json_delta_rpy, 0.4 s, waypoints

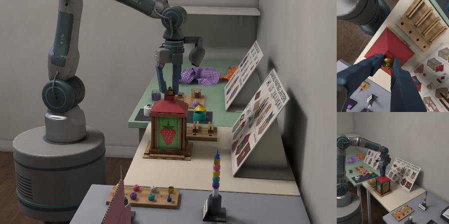R 226 -378 217, 0 0 -100, 89 -45 0, 25. Base. Camera -904 -1454 637, 68 66 -30, 70 -71 1

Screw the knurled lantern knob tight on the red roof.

{"arm": {"position": {"x": -9.3, "y": -6.1, "z": -0.5}, "rotation": {"roll": 0.1, "pitch": -0.3, "yaw": -55.0}, "grip": 0.18}, "base": {"forward": -0.1, "left": 0.2, "turn_left": 0.0}}
